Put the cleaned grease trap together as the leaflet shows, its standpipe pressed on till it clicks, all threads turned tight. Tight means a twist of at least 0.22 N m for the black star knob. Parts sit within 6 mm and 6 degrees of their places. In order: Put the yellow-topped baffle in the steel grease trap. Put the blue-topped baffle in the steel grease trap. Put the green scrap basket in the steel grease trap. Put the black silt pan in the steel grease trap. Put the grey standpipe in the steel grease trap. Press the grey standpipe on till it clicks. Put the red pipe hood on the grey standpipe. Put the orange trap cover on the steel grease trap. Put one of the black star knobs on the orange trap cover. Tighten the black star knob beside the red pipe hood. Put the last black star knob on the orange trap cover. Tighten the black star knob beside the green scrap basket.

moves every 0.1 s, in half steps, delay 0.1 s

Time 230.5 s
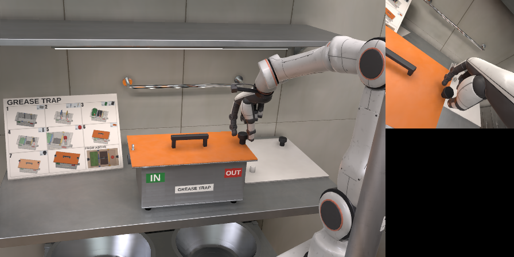C523 R550636568500600500478500598011t498543676i544587678m509564599r486559588l469557579e600542445

Rt509512499i493488497
Rt511508500i495493498
Rt511507500i496495499
Rt512506499i494496498
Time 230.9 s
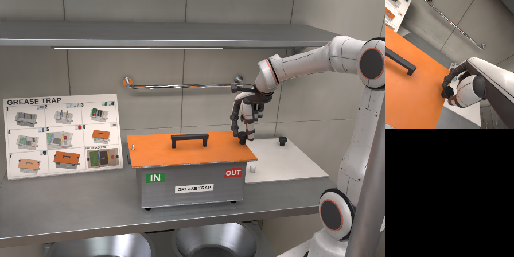C523 R550636567500600500478500598005t500546677i540582677m509564599r486559588l469557579e600542445

Rt513506499i492496498
Rt514506498i491496497
Rt515507498i491495497
Rt515509497i491494497
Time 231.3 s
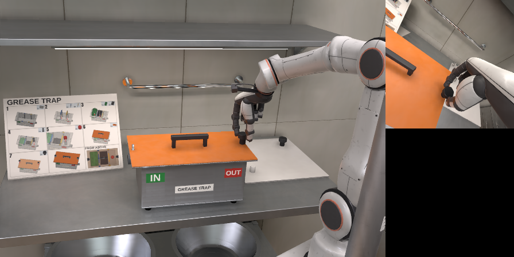C523 R550636568500600500478500598013t507541677i533588678m509564599r486559588l469557579e600542445

Rt514510497i492493497
Rt512511497
Rt505499500i496502500
Rt503497500i498505501
